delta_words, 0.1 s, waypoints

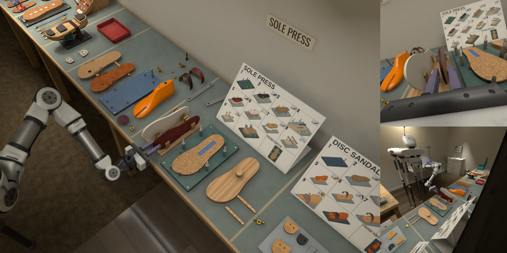R -158 1125 734, 74 12 67, 67 0 -74, 22. Base. Camera 2043, -1 80 59, 100 1 0

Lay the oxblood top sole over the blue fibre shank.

R right 0 tipleft 1 close 22 B500500500
